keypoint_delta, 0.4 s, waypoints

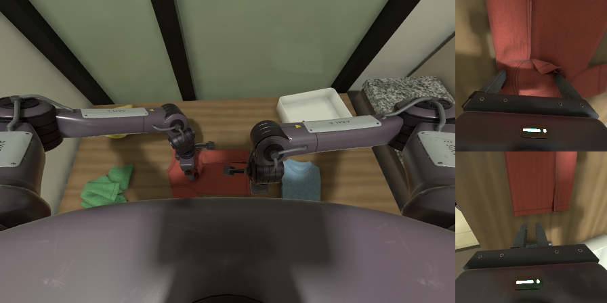R 88 605 192, -1 98 21, -3 -21 98, 18. L -144 707 279, 0 100 -3, 3 -3 -100, 105. Base. Head 0 64. Camera 725, 0 90 43, 100 0 0

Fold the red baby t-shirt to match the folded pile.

R499513502500500483500503493 L500461487504504515495497495 B500500500
